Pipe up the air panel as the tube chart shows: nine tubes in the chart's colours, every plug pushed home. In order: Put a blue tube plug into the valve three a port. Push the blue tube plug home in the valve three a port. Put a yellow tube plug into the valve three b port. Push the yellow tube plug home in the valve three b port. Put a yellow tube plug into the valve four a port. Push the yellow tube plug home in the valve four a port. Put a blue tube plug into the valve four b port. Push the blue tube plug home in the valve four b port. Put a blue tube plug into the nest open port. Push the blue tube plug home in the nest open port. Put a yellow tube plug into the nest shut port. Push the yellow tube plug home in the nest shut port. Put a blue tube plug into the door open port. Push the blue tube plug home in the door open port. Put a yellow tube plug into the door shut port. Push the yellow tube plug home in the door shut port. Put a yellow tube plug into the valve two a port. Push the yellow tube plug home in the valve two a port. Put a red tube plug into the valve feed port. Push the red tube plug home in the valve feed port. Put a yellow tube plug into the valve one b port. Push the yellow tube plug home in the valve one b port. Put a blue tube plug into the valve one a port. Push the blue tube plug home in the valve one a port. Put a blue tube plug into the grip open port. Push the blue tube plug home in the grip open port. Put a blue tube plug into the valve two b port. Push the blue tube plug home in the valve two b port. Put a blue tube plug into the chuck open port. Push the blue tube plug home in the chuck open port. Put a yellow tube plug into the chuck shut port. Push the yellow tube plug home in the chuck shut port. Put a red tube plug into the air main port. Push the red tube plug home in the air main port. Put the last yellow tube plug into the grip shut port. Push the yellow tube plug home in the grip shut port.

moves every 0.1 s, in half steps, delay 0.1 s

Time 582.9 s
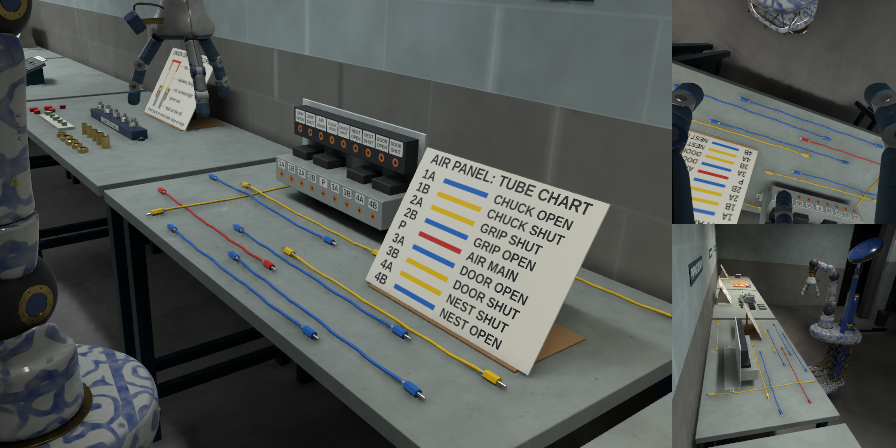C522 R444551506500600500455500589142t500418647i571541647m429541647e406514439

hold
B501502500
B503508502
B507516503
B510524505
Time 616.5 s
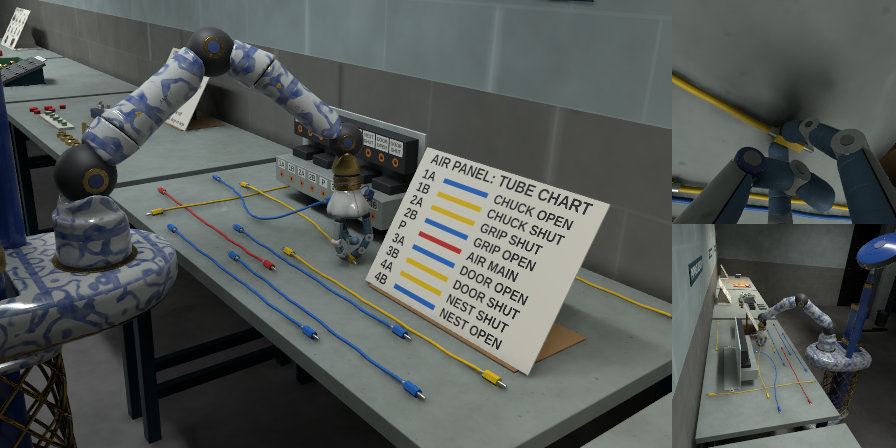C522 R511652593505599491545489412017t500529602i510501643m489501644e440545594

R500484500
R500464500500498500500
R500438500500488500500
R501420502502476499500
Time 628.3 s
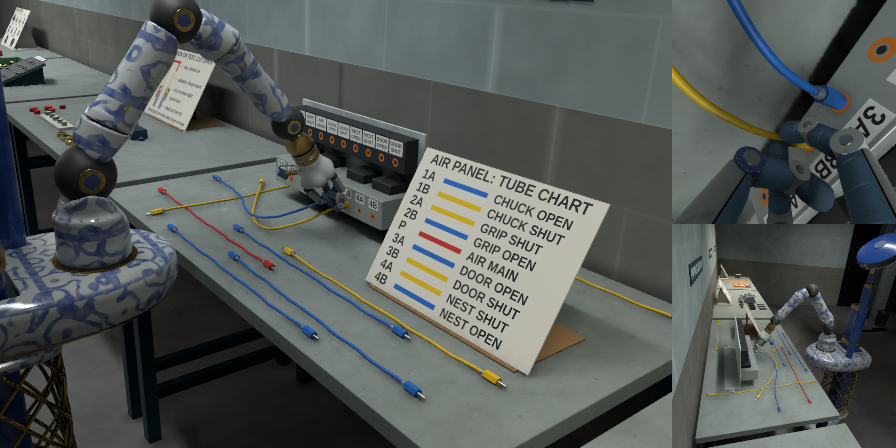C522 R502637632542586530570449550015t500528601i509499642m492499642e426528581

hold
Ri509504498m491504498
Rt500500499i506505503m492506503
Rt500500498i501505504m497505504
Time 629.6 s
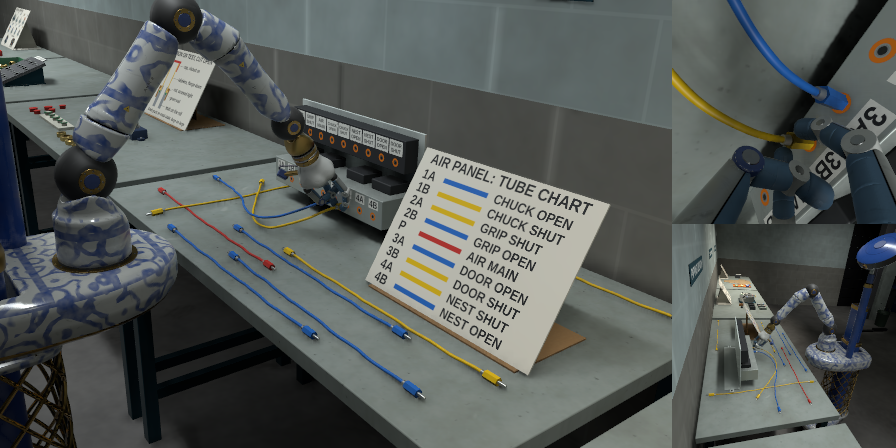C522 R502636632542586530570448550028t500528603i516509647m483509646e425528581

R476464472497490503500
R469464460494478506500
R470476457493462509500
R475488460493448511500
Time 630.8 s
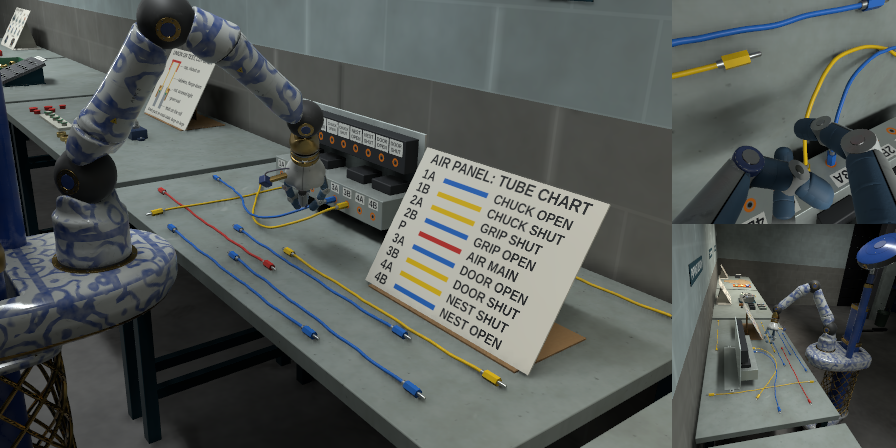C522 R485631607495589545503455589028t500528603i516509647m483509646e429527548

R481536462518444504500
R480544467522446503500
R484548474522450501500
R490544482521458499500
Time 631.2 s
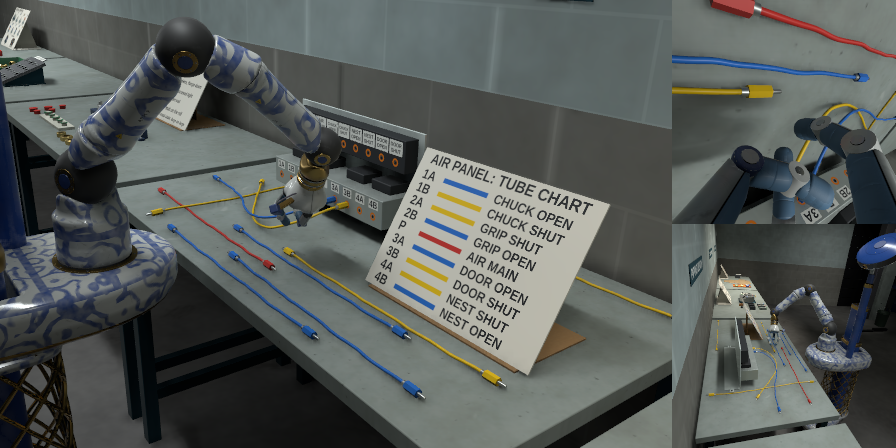C522 R480638600474582551470443576028t500528603i516509647m483509646e439537536

R494532489515472501500
R495520493511482501500
R497510497
hold
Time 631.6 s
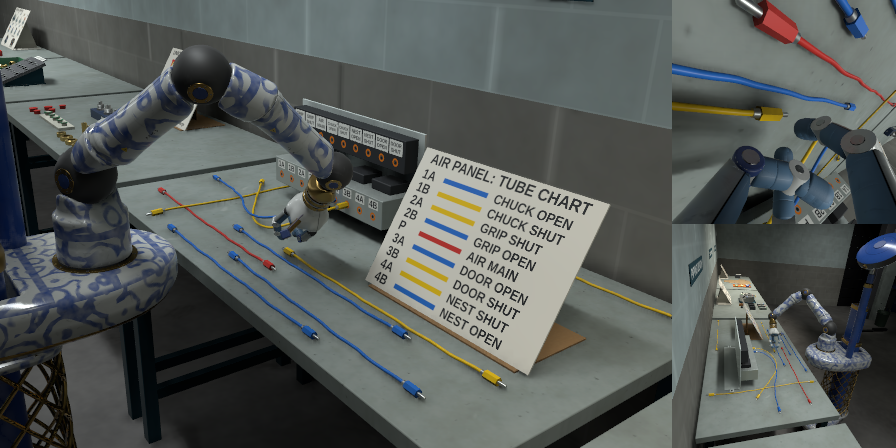C522 R478644598463576553457435563028t500528603i516509647m483509646e447547530

hold
hold
R502508499486498490500
R501518497472498480500
R500526500466498476500
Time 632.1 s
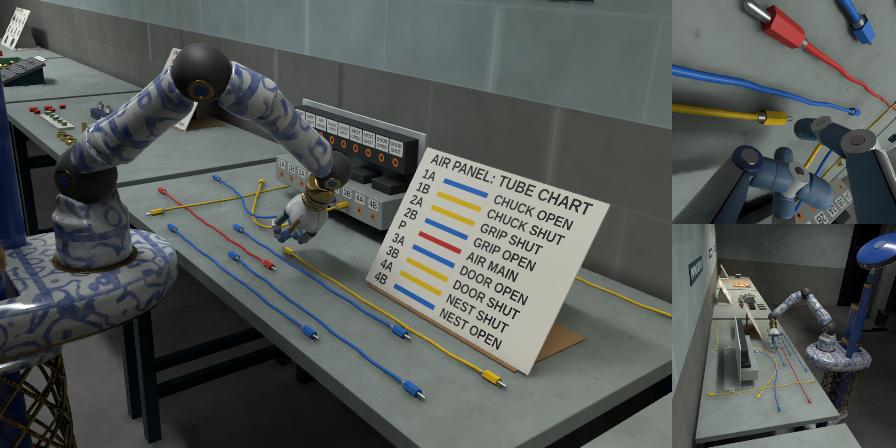C522 R479647597468583545452445568028t500528603i516509647m483509646e445544534

R499528498467498478500
R501524497478498484500
R500516500489498493500
R500508500495500498500
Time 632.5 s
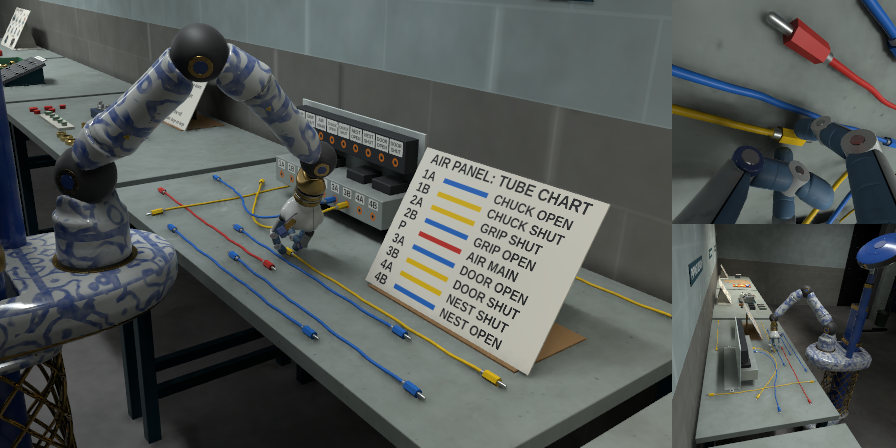C522 R479652597478592532446461575028t500528603i516509647m483509646e444540542

hold
hold
hold
Ri492495500m509496500
Ri483490491m517491491
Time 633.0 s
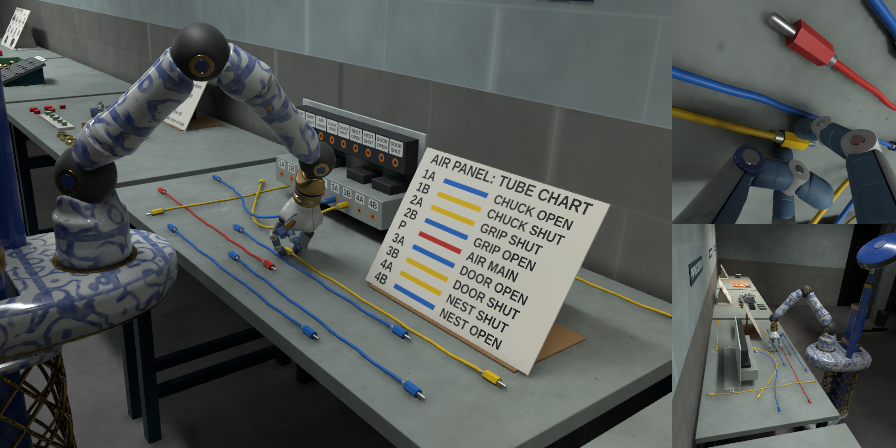C522 R479652597478593530446463575028t500528603i516509647m483509646e444539543

Ri482490490m518490490
Ri481490488m518490488
Ri480494488m519494488
Ri479498488m521497488
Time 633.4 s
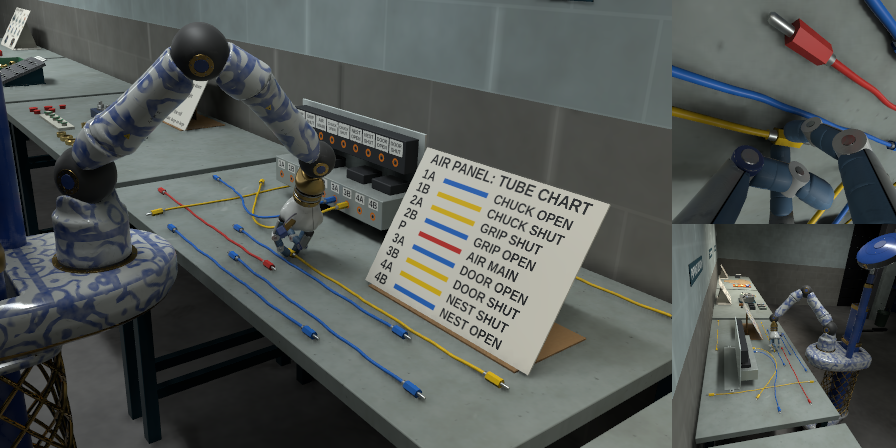C522 R479652597478593530446463575018t500528603i511502644m489502644e444539543

Ri478499488
Rt500500499
Rm521498488
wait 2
R500484500
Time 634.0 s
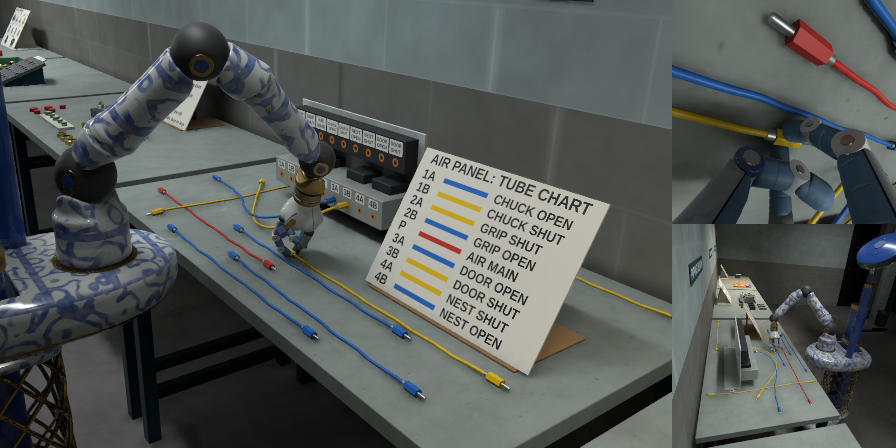C522 R479652597478593530446463575017t500528602i511501644m489502644e444539543

R503464501500502500500
R506440504496512501500
R509426507492528501500
R513430512487548500500
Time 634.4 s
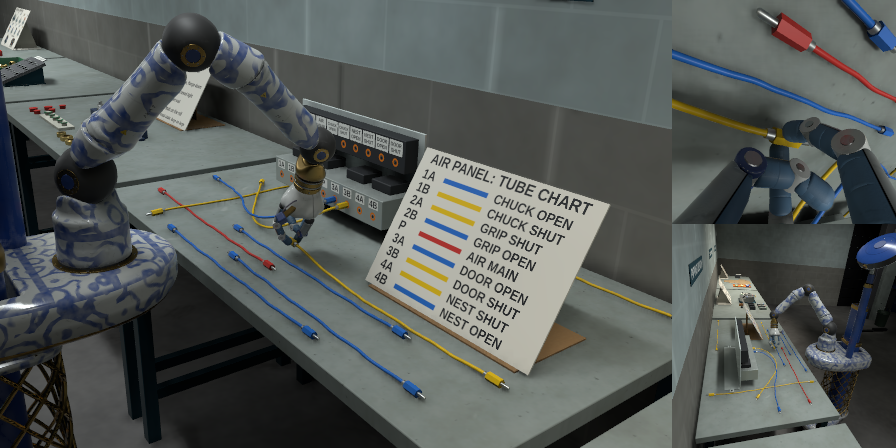C522 R480641597481594529453465581017t500528602i511501644m489501644e437533545

R516442516485566499500
R523458524485576499500
R529468528487578498500
R532480531490578497500
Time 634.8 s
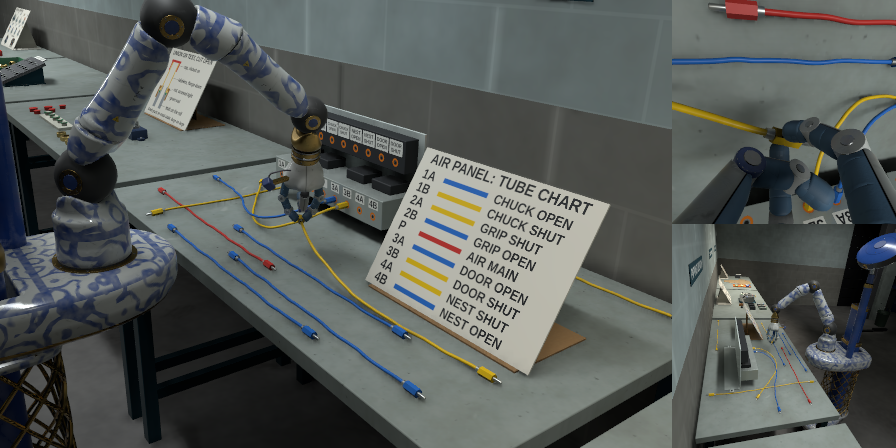C522 R485632602496597525500475597017t500528602i511501644m489502644e428526555

R534490531494580496500
R535498532498580494500
R538502536500580494500
R538504536504578492500
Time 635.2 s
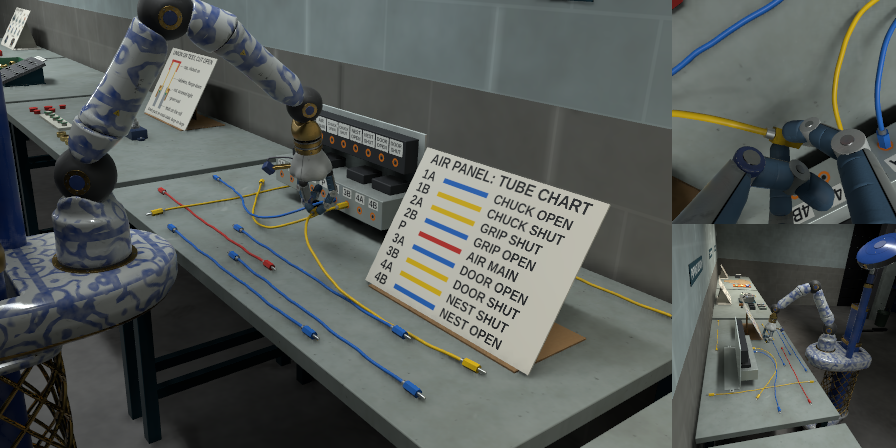C522 R492630608510597521546476585017t500528602i511501644m489502644e426525561

R537510534506574492500
R545522537506550494500
R552532541502524495500
R546532535
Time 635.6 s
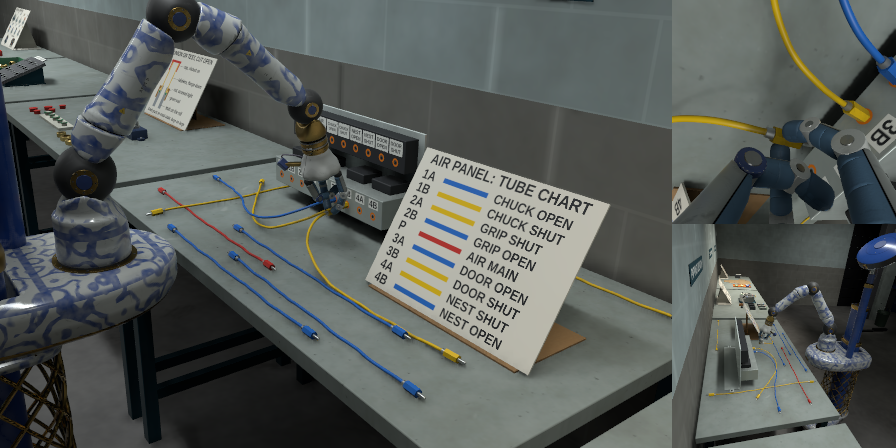C522 R501633616523596517577472557017t500528602i511501644m489502644e428527571

R529522524
R513512508
hold
R500500500
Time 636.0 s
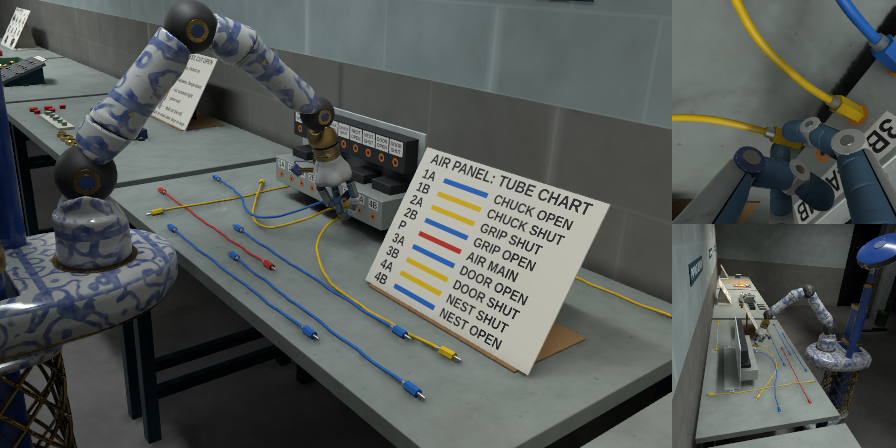C522 R507638620524596517577471556017t500528602i511501644m489502644e434532576

hold
hold
hold
hold
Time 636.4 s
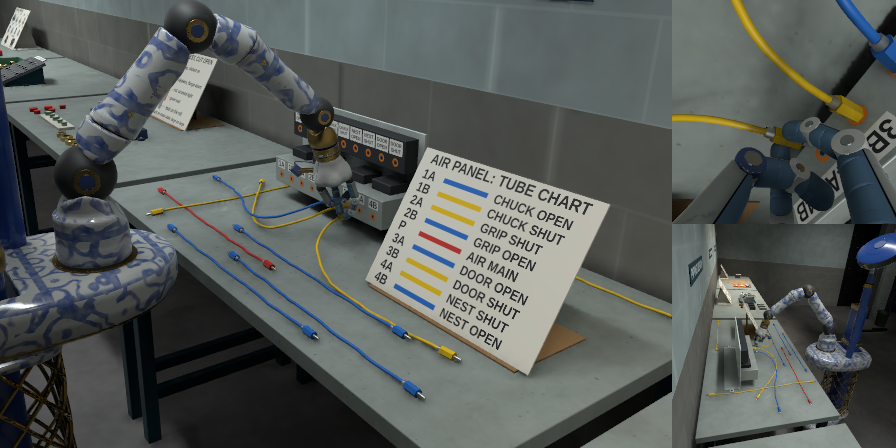C522 R507637620524596517577471556017t500528602i511501644m489502644e434532576

hold
R505496502498506505500
R513494506493510511500
R516494509491510511500
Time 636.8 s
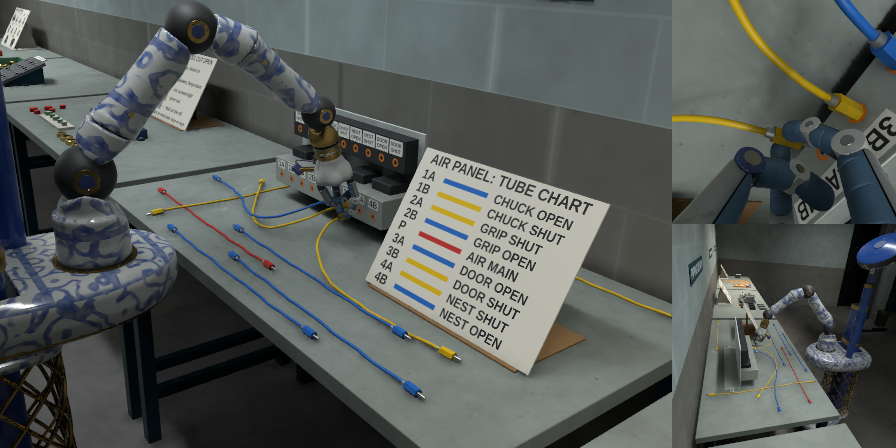C522 R507637620522596515579473555017t500528602i511501644m489502644e434532576

R513496508494506506500
R511496507497504503500
R506498506
R506500504
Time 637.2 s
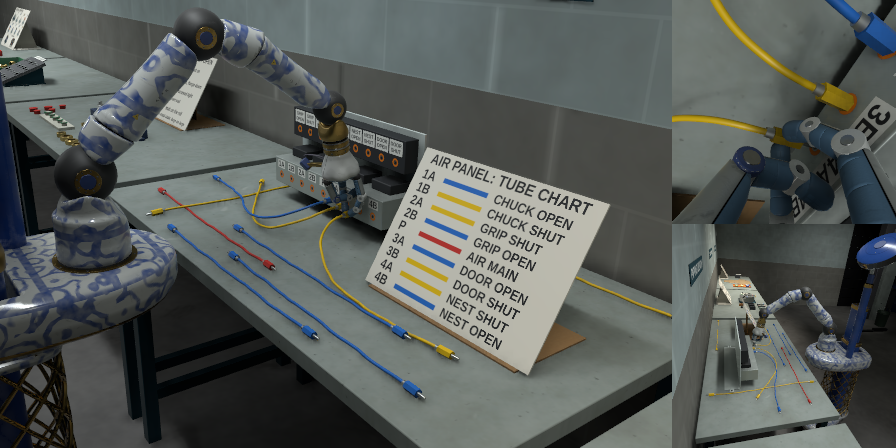C522 R510636621518598510583479552017t500528602i511501644m489502644e437536580

R505500502
hold
R501500502
hold
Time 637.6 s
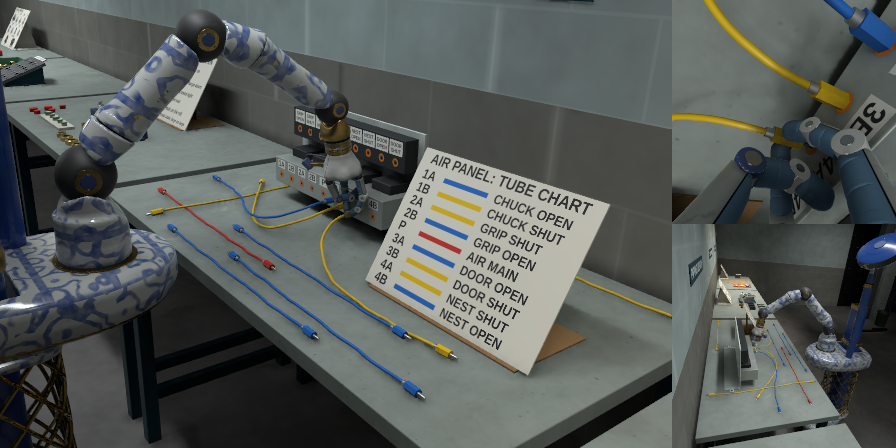C522 R511636622518598510583479552017t500528602i511501644m489502644e438536580

hold
R503498501
R503496503
R504496505
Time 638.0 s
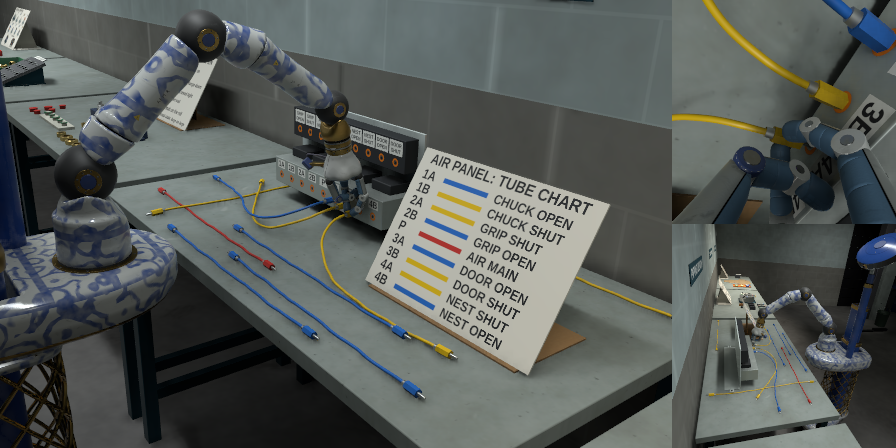C522 R511636622518598510583479552017t500528602i511501644m489502644e438536580

R506496506
R508496506
R508498506
R509498507
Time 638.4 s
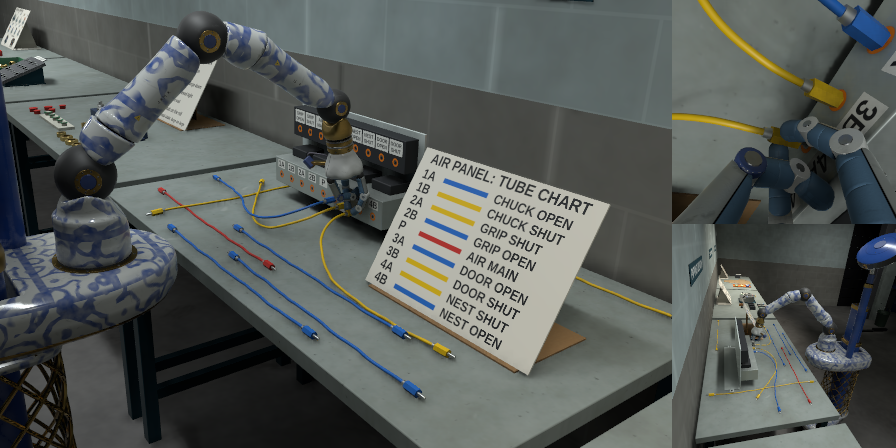C522 R512636623517598510583480552017t500528602i510499643m489500643e438537581

R509498507501498497500
R503500503510496486500
R497500499518494473500t500499499
R494500496522494467500t500499498
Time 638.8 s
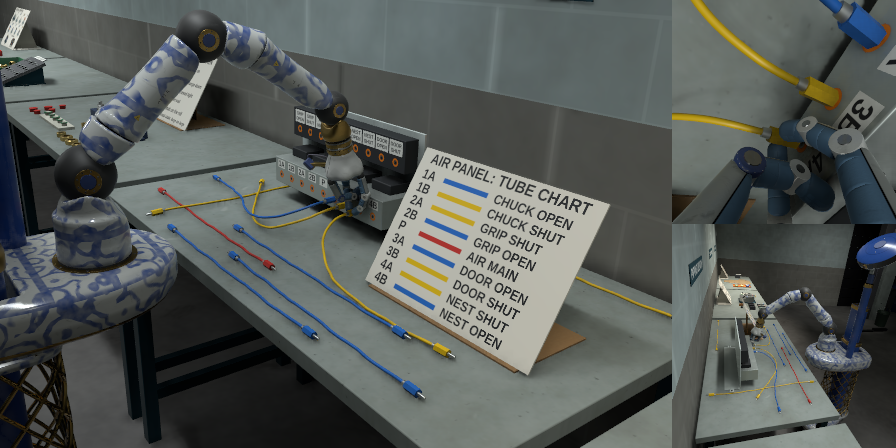C522 R512636624526595517579469552017t500528601i510499643m489500643e436534579

R494500496523494469500t500500501
R496498495514496480500
R499498496506498492500
R500498500
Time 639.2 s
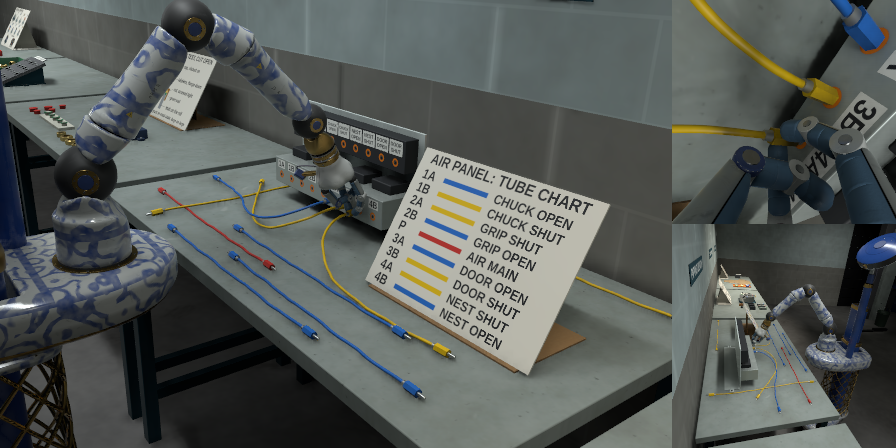C522 R512636623539588527572453551017t500528602i510499644m488500643e433531574

hold
hold
Rt500500498i498503497m502503497
Rt500500499i509505499m491505499
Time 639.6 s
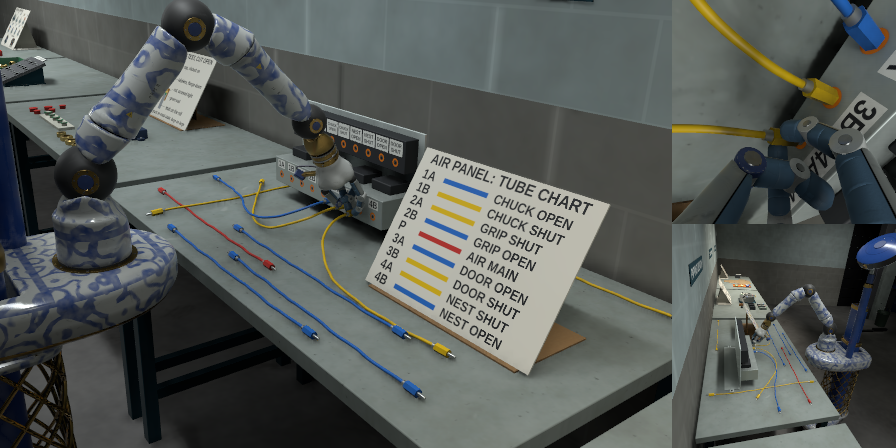C522 R512636623539588527572453551018t500528602i510499644m488500643e433531574

hold
Rt500500501i509505498m491504498
Ri505506502m495505502
Rt500500501i500505504m501504504
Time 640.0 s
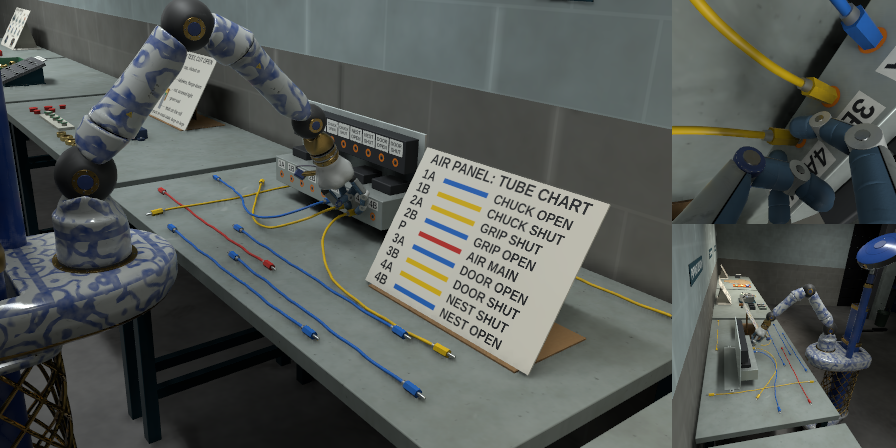C522 R512636623539588527572452550030t500528601i519504641m480505641e433531574

Ri497503504m504503504
Ri497501503m504501503
Rm503501501
Ri499501501
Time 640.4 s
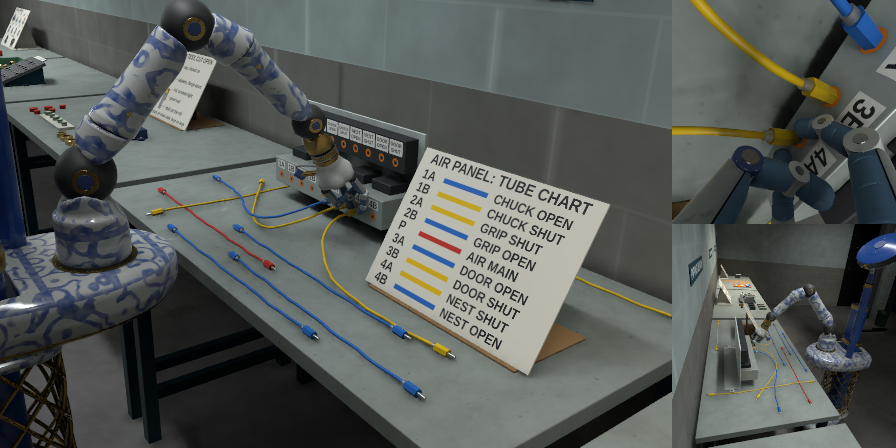C522 R512636623539588527572452550029t500528602i518509646m482509646e433531574

hold
hold
R489502493501498497500
R480506486502498495500
R479506482504500494500
